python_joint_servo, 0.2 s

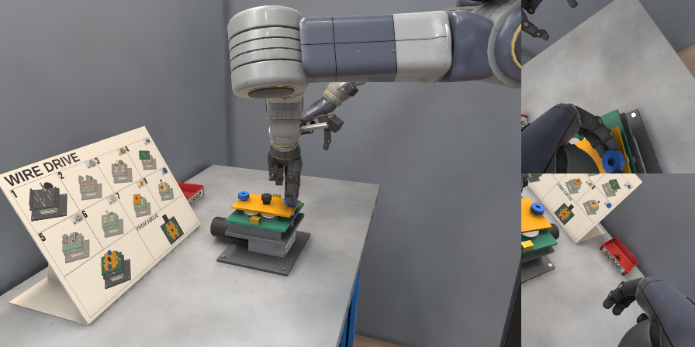R joints 79 92 -110 114 66 -36 27, 443 -271 193, 0 0 -100, 94 34 0, 70, tips 15 5 124, 24 89 125, 7 89 125, -10 40 66, -21 39 60. L joints 22 86 -110 93 86 -47 -5, 420 -2 139, -5 23 -97, -22 95 23, 20, tips 16 -29 124, 23 -65 125, 6 -64 125, -10 -43 56, -22 -42 51. Torso joints 680. Base. Camera 190 797 486, 34 -88 -33, -93 -35 0
right.servo_j([1.371, 1.605, -1.921, 1.991, 1.159, -0.631, 0.469])
right.gripper.move(0.070)
right.move_thumb(0.015, 0.005, 0.124)
right.move_index(0.024, 0.089, 0.125)
right.move_middle(0.007, 0.089, 0.125)
right.move_ring(-0.010, 0.040, 0.066)
right.move_little(-0.021, 0.039, 0.060)
left.servo_j([0.382, 1.500, -1.914, 1.621, 1.509, -0.820, -0.089])
left.gripper.move(0.020)
left.move_thumb(0.016, -0.029, 0.124)
left.move_index(0.023, -0.065, 0.125)
left.move_middle(0.006, -0.064, 0.125)
left.move_ring(-0.010, -0.043, 0.056)
left.move_little(-0.022, -0.042, 0.051)
torso.move(0.680)
base.move(0.000, 0.000, 0.000)

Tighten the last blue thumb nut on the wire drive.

right.servo_j([1.370, 1.604, -1.922, 1.990, 1.159, -0.629, 0.468])
left.servo_j([0.359, 1.443, -1.841, 1.518, 1.698, -0.947, -0.636])
left.gripper.move(0.005)
left.move_thumb(0.016, -0.052, 0.116)
left.move_index(0.022, -0.054, 0.122)
left.move_middle(0.006, -0.055, 0.121)
left.move_ring(-0.010, -0.042, 0.056)
